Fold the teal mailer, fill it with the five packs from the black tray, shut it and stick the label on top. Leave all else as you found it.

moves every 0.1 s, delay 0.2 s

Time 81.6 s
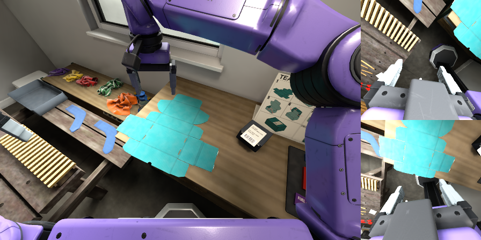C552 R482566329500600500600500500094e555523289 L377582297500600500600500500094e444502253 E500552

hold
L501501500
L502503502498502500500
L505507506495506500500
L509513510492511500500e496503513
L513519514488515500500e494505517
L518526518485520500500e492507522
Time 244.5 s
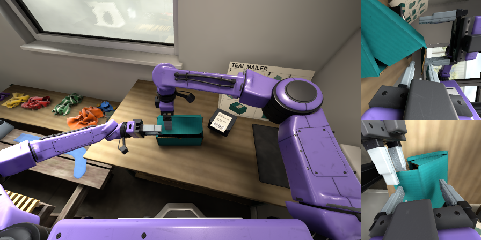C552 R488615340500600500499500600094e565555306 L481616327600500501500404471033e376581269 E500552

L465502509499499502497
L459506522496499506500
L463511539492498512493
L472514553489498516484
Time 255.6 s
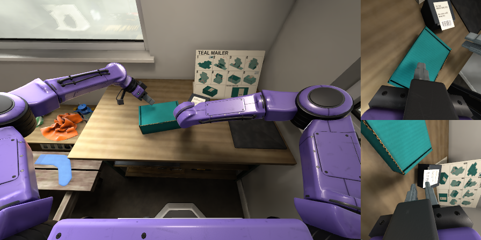C552 R512626361511569572506427568024e583559304 L463623375552585513552481417000e401556294 E500552

R505504508515502498500 L496498501518516509500e491500494
R505505508515503498500 L496498502518516509500e491501494
R505504507516503498500 L496497502518516508500e490501493
R504504506516503498500 L496497502517516508500
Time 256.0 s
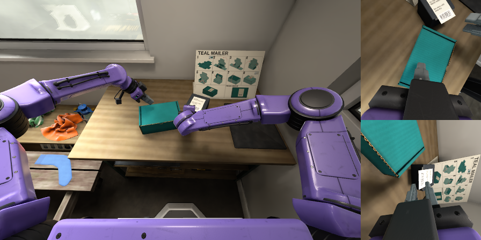C552 R514627364514556582506417555024e581561305 L462623376546586521536503407000e398555292 E500552

R505505504515502498500 L496497502517517508500
R505505503515502498500 L496498502517516508500
R505506502515502498500 L496497502518516508500
R505507502515503499500 L496498502518516508500
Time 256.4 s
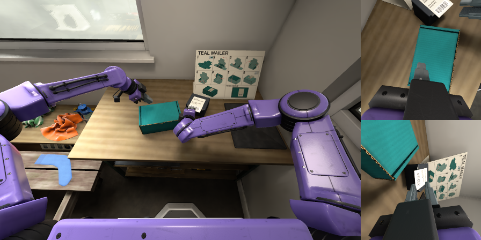C552 R515629366517541590506409540024e577564306 L460622377543585529518524405000e395555290 E500552

R504509502515503499500 L496497502518516509500
R505512504515502498500e490524503 L496497502518516509500
R504516507515501497500 L497497502518516509500
R504520509515500497500 L497497501518516508500
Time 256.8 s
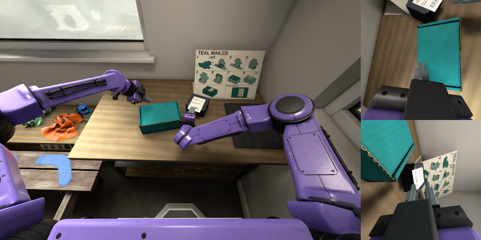C552 R517631367521525595506403525024e574570308 L459621377541583538498543410000e392555287 E500552

R503520510515500497500 L497496502518516508500
R502516508 L497496501518516508500
R501509504506500498500 L497496501517516508500
L497497501517516508500
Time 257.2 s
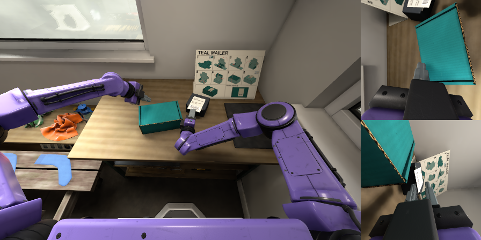C552 R518636370522509597502400508024e569578308 L458620378541578547478559422000e389556285 E500552

L498497501515514507500
L498497501512511505500
L499498501507507503500
hold
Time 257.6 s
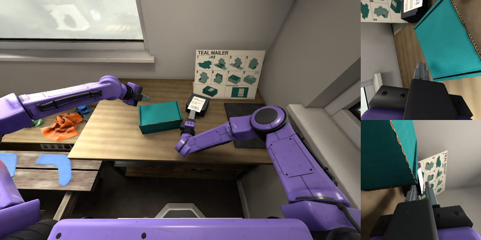C552 R518638371522505597501400505024e569580308 L457619378543572554460569439000e386557282 E500552

hold
hold
hold
R501500506
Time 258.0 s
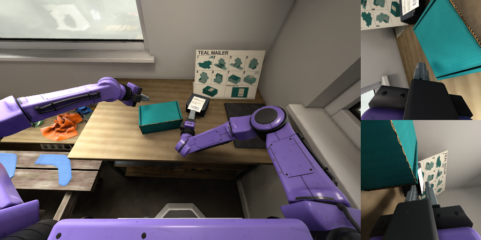C552 R518638371522505597501400505024e569580308 L457618379544571555456570444000e386558282 E500552

R502500512501500500500
R504501517
R504501518
R504501519501500500500
R504501518
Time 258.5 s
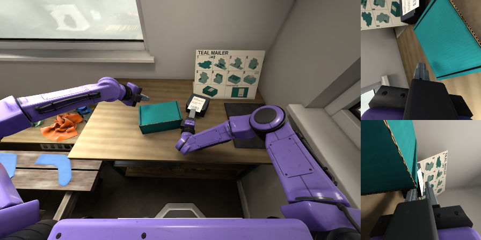C552 R519638374522504597501400504024e567579308 L457618379544571555456570444000e386558282 E500552

R503501513
hold
hold
hold
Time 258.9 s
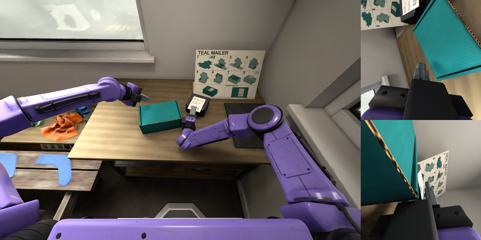C552 R520639379522504598501400503024e566578308 L457618379544571555456570444000e386558282 E500552

hold
R500500500500500500476
hold
hold
hold
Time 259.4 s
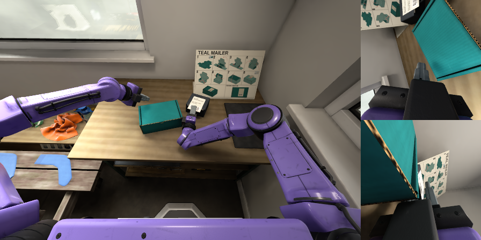C552 R520639380522504598501400503009e566578308 L457618379544571555456570444000e386558282 E500552

R500499500
R500494499
R500488498
R499479496e509488500
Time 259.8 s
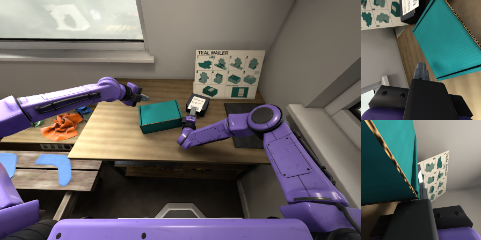C552 R520639380522504598501400504000e566578308 L457618379544571555456570444000e386558282 E500552

R499471494e511484500
R499465494499500500500e514481500
R497462494 Le499503500
R489466494499496500500
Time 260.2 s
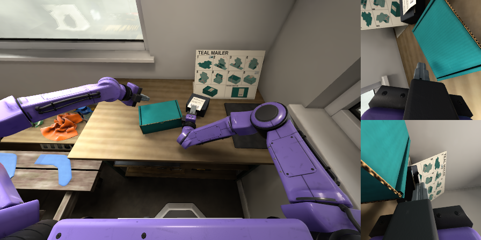C552 R520632379522504598501400504000e569574308 L457618379544571555456570444000e386558282 E500552

R478471494499491500500
R464480493499485500500
R452488492499480500500
R445495489500477500500
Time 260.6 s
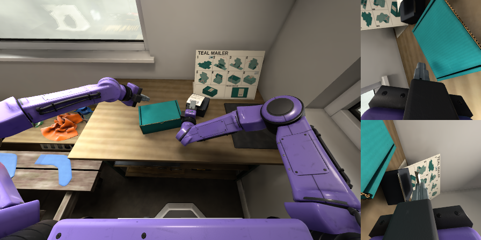C552 R516622377517505598501400505000e571566308 L457619379544571555456570444000e386559282 E500552

R442498487500476500500
R442498484500476500500
R442498481499476500500
R445498479499477500500e476481496
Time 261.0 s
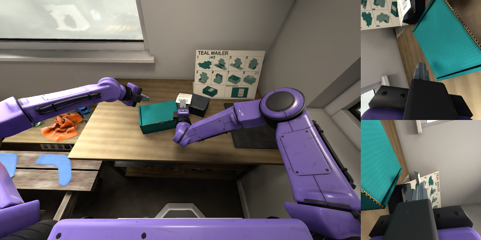C552 R499620373493506600500400506000e565561308 L457619379544571555456570444000e386559282 E500552

R450498478499478500500e475480495
R463499483499483500500e478482495
R476499489e482485495
R489500495500495500500e490491497
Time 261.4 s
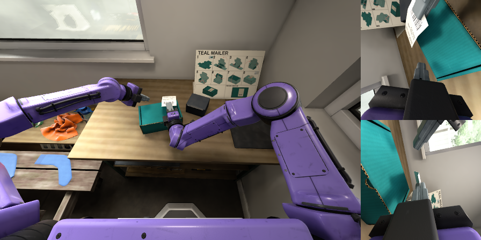C552 R482619367468506595498400506000e557556306 L457618379544571555456570444000e386559282 E500552

hold
R499500500500499500500
R500500500
hold
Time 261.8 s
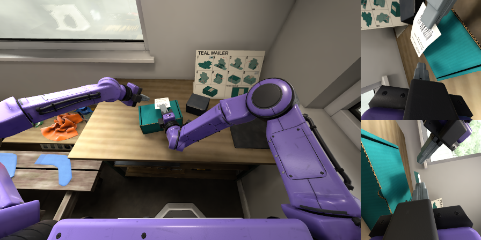C552 R477619365462506592498400506000e555554306 L457619379544571555456570444000e386559282 E500552

hold
R501511501496498498500 L511504502501499500500
R502522502493497497500 L522508504
R502529501492496496500 L533512505500498500500
R503528499493497497500 L536513506500498500500
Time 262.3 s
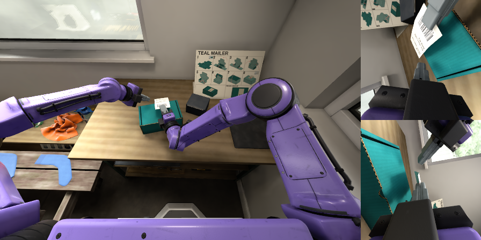C552 R478622365461510591496400509000e555554306 L459620379544571555457571444000e387558284 E500552

R503525496494498497500 L536513506500497500500
R503520494 L534515506e526499521
R502514495497500499500 L524523504500498500500e521506518
L514533502e515512514
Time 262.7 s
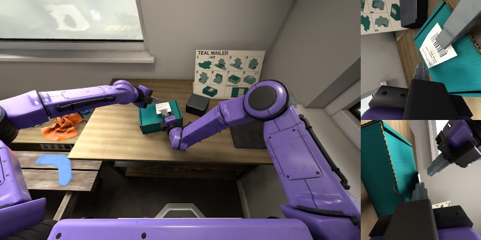C552 R478630364459517589493402516000e554556306 L470624381542571557458571443000e395556291 E500552

L504534501e508514509
L500528500
L500516499
R500499499500500500514 L500507499
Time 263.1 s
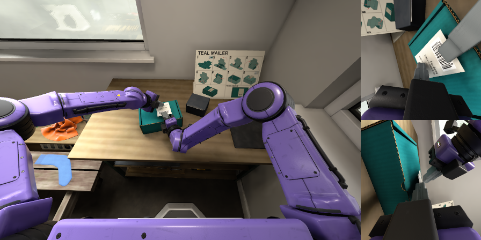C552 R478632364459519589493402517000e554557306 L474634382542571557459570442000e399560294 E500552

R500498499500500500513
R501496499
R504496492
R508495482
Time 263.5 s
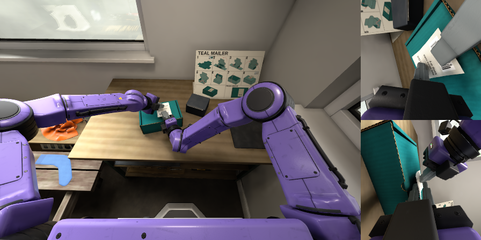C552 R478631364459519589493402517014e554556306 L474635382542570557459571443000e399561295 E500552

R513495473
R516492467
R519488460499500499500
R520485456
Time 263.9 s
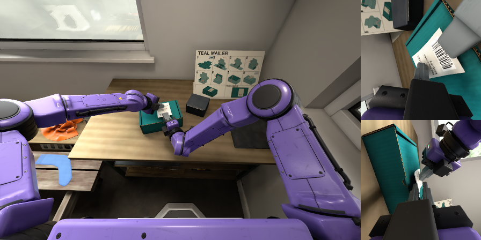C552 R482630357459519589492402517014e557554306 L474635382542570557459571443000e399561295 E500552

R516487465
R509492480499500500500
hold
hold
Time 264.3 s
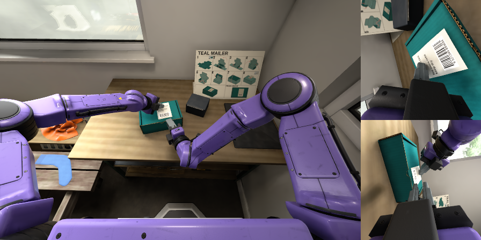C552 R487626345459520589492402519014e562550305 L474635382542570557459571443000e399561295 E500552

hold
hold
hold
hold
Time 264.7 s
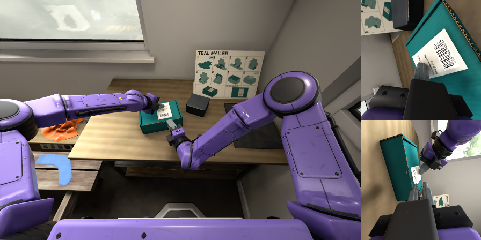C552 R487625344459521589492402519014e563549305 L474635382542570557459571443000e399561295 E500552

R501501502
hold
hold
hold
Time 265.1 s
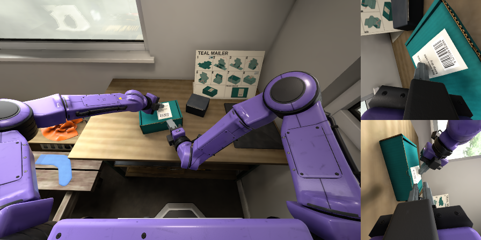C552 R487625345459521589492402519014e563549305 L474635382542570557459571443000e399561295 E500552

hold
R511496501499500499513 L500498500
R522492501497500499527 L501493497
R532488502496500498500 L504492483
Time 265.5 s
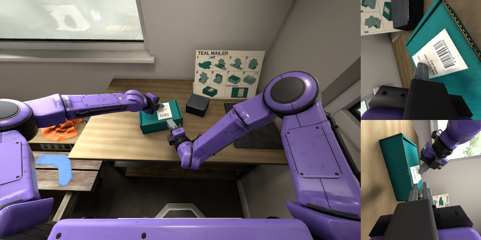C552 R488625345459521589492402519025e563549305 L474635382542570557459571443000e399561295 E500552

R535488502495500498513 L508494469
R536487502495500498500 L508503468
R535487502495500497514 L505510478
R535487502495500497500 L502511491
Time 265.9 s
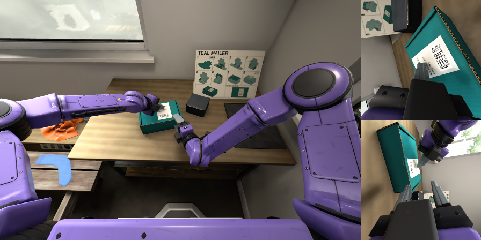C552 R498622345459526588490403524053e572541301 L475633375542571557459571442000e397559292 E500552

R535488503495500498513 L501507498
R536487503496500498500 L500497499
R535488502495500498514e542488475 L501492498
R530489501495500498500e572521478 L503490489
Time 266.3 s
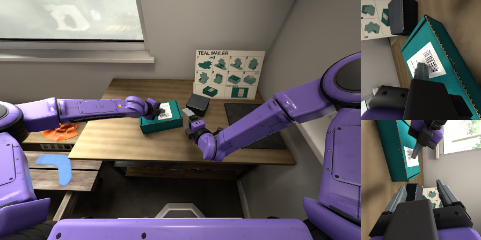C552 R510618346460532586487405529080e581532294 L476635373542570557459571443000e396560292 E500552

R529490501496500498500e585541477 L505490479
R526490501497500499500e573540477 L507495472
R520493502e543523481 L507501476
Re518509489 L504508484
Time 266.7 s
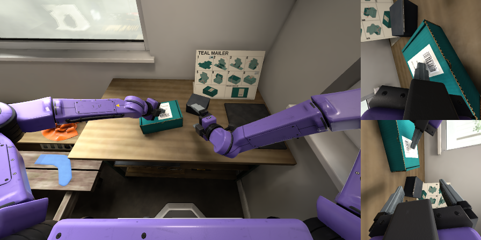C552 R519614346461537584485407533094e603540286 L477632368542571557459571442000e394559290 E500552

L501513492
L500514496
hold
L501505499
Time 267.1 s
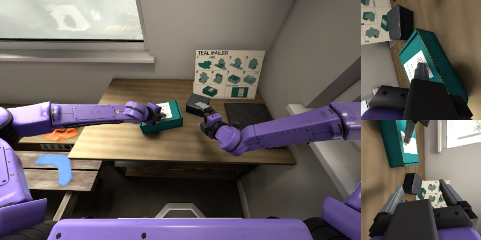C552 R522613347461537584485407534094e608542284 L478634364542571557459571442000e393560289 E500552

hold
hold
hold
L501500500
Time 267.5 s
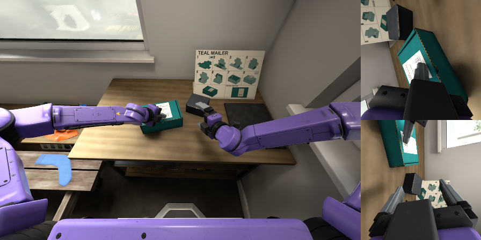C552 R522613347461537584485407534094e608542284 L478635364542570558459571443000e392561290 E500552

L501495500
L501491500
L499485500500500500514
L492472498500500500511e492485489
L483460496500500500525e485480480
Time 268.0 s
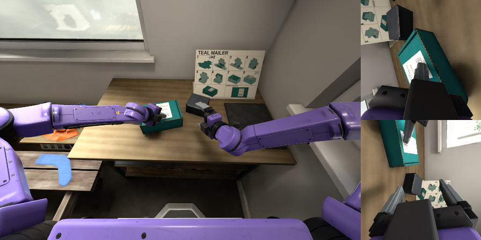C552 R522613347461537584485407534094e608541283 L478634363542571557459571443000e392559289 E500552

L469457492e475482469
L456461489500500500538e468488459
L447467486e463498452
L444470485500500500527e464505449
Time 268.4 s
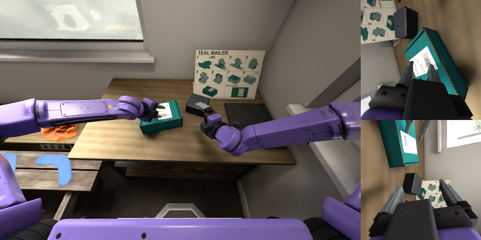C552 R522613347461537584485407534094e608542284 L472622362542571557459571443054e386554281 E500552

L445472485e467511449
L450474487e473516454
L463481490
L476488494
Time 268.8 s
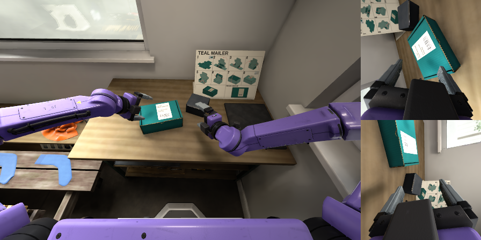C552 R522613347461537584485407534094e608542284 L455613357542570558459571443094e375557264 E500552

hold
R501500500
hold
L499500500
